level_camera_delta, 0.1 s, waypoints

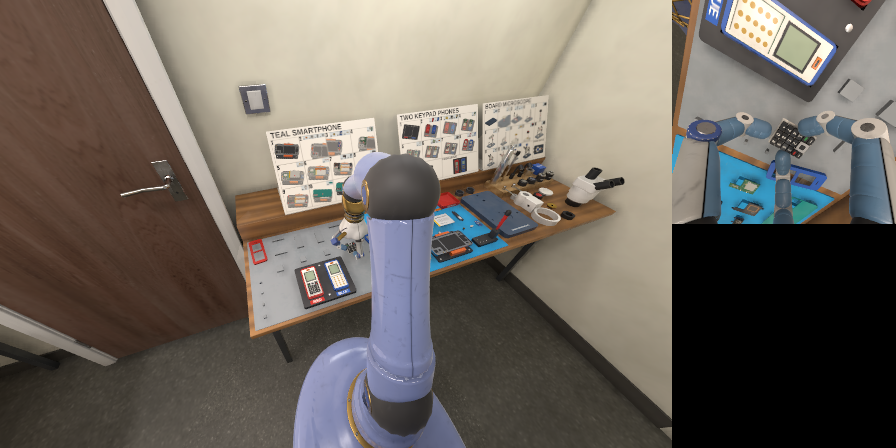R 58 601 499, 2 100 -3, -33 3 94, 35, tips 0 -23 131, 23 12 132, -24 12 132. Base. Camera 648, 0 69 72, 100 0 0

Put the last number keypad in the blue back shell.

R474498434494501499485t500500500i497500499m504500498 B500500500
